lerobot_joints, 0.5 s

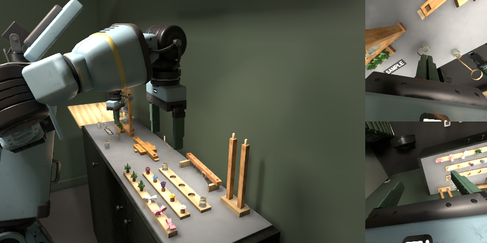R joints 24 115 5 99 118 -104 11, 310 -523 370, 0 0 -100, 1 100 0, 110. L joints 123 62 -120 105 -82 77 -8, 442 363 128, 0 -1 -100, -73 -68 0, 3. Torso joints 502. Base. Camera 46 -1070 602, 47 83 -31, 87 -49 1
{"right_j1.pos": 24.5, "right_j2.pos": 115.0, "right_j3.pos": 5.4, "right_j4.pos": 99.0, "right_j5.pos": 118.2, "right_j6.pos": -103.7, "right_j7.pos": 11.2, "right_grip.pos": 100, "left_j1.pos": 123.2, "left_j2.pos": 61.9, "left_j3.pos": -119.5, "left_j4.pos": 104.8, "left_j5.pos": -82.4, "left_j6.pos": 77.4, "left_j7.pos": -7.7, "left_grip.pos": 2, "t1.pos": 501.9, "forward.pos": 0.0, "left.pos": 0.0, "turn_left.pos": 0.0}

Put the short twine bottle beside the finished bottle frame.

{"right_j1.pos": 24.2, "right_j2.pos": 115.1, "right_j3.pos": 5.5, "right_j4.pos": 98.9, "right_j5.pos": 118.2, "right_j6.pos": -103.6, "right_j7.pos": 11.2, "right_grip.pos": 100, "left_j1.pos": 121.5, "left_j2.pos": 61.7, "left_j3.pos": -119.4, "left_j4.pos": 103.4, "left_j5.pos": -81.3, "left_j6.pos": 76.3, "left_j7.pos": -9.3, "left_grip.pos": 0, "t1.pos": 501.9, "forward.pos": 0.0, "left.pos": 0.0, "turn_left.pos": 0.0}
